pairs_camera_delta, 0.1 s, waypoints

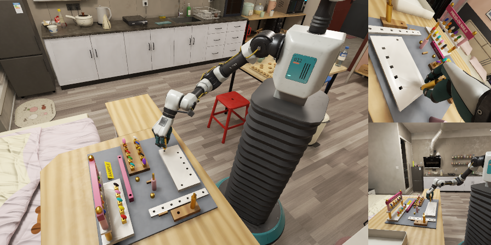R -93 101 1027, -3 76 64, -55 53 -65, 12, tips 15 32 124, 24 58 126, 6 60 125, -10 43 56, -22 42 51. Base. Camera 801, 5 -78 -62

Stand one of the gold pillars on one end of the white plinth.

position x=+0 y=+2 z=+3 rotation rx=-2.2 ry=-0.7 rz=+0.7 grip=-12 thumb thumb_x=-1 thumb_y=+11 thumb_z=-3 index index_x=-1 index_y=-4 index_z=-1 middle middle_x=+0 middle_y=-5 middle_z=-2 ring ring_x=+0 ring_y=-1 ring_z=+0 little little_x=+1 little_y=+0 little_z=+0 | base forward=+0 left=+0 turn_left=+0.1
